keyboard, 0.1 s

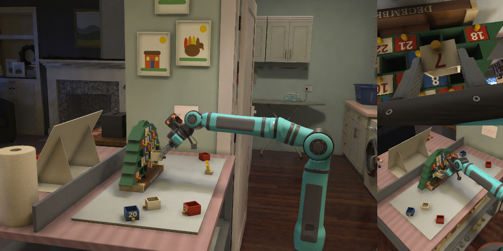R -116 462 1676, -68 73 3, -4 1 -100, 50. Base. Camera 638, 0 19 98, 100 -2 0

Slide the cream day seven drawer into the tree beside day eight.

> a6 r3 s8 e2 x6
